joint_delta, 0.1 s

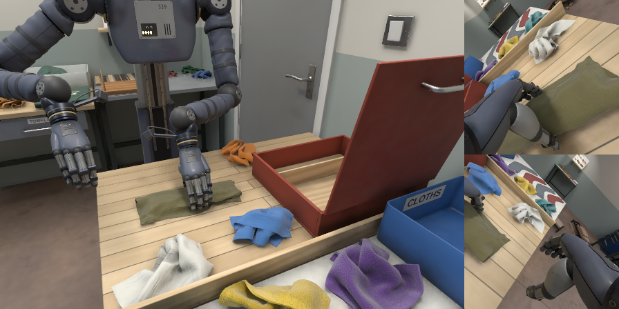R joints 6 56 -27 120 29 -56 35, 475 -271 933, 8 2 -100, 98 18 9, 74, tips 15 2 124, 21 91 126, 4 91 125, -12 92 122, -27 91 108. L joints 21 4 -51 85 -10 -72 51, 504 -24 821, 0 0 -100, -100 4 0, 96, tips 15 9 124, 21 -102 125, 4 -102 125, -13 -102 122, -27 -100 105. Torso joints 808. Base. Camera 1165 -195 1304, -81 37 -46, 41 91 1

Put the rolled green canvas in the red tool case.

Rt500500500i500500500m500500500r500500500l500502500 L499501500496499506501499t500500500i500501500m500500500r500500500l500499499 B500500500
